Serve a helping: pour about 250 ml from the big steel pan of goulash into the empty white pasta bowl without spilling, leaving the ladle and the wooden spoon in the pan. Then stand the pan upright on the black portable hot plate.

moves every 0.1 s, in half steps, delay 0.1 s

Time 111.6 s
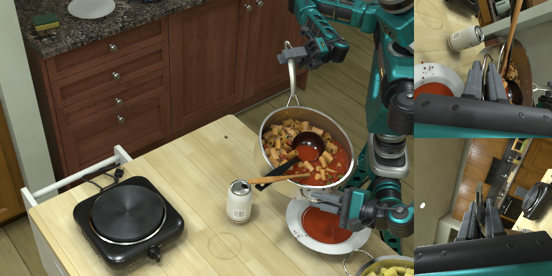C542 R556722585417478449458585531014e583732685 L570763491419525552511419557011e683725479

hold
hold
hold
hold
hold
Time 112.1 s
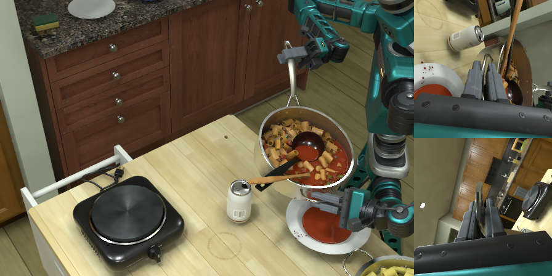C542 R556722585417478449458585531014e583732685 L570763491419525552511419557011e683725479

hold
hold
hold
hold
hold
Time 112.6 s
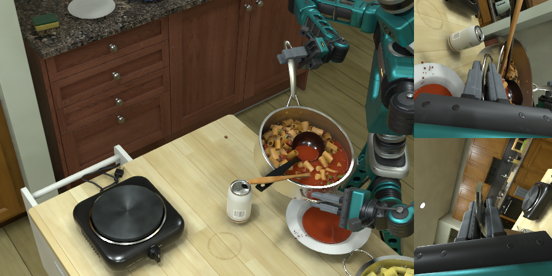C542 R556722585417478449458585531014e583732685 L570763491419525552511419557011e683725479

hold
hold
hold
hold
hold
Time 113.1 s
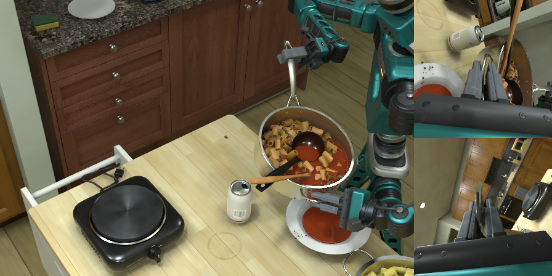C542 R556722585417478449458585531014e583732685 L570763491419525552511419557011e683725479

hold
hold
hold
hold
hold
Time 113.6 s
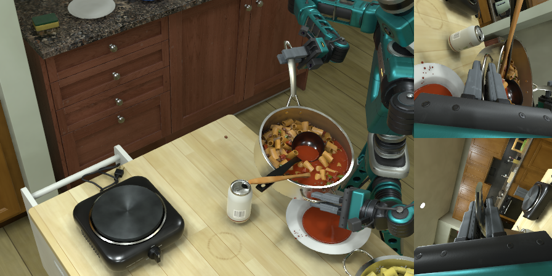C542 R556722585417478449458585531014e583732685 L570763491419525552511419557011e683725479

hold
hold
hold
hold
hold
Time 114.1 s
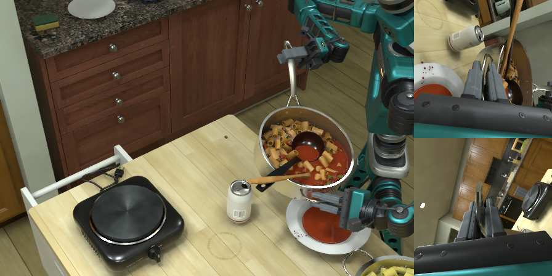C542 R556722585417478449458585531014e583732685 L570763491419525552511419557011e683725479

hold
hold
hold
hold
hold
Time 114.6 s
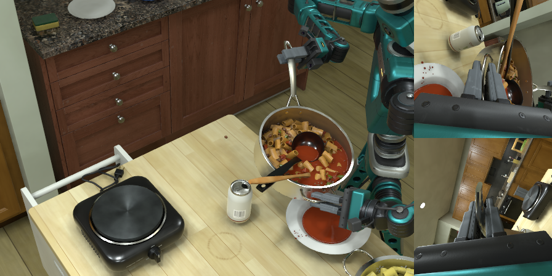C542 R556722585417478449458585531014e583732685 L570763491419525552511419557011e683725479

hold
hold
hold
hold
hold
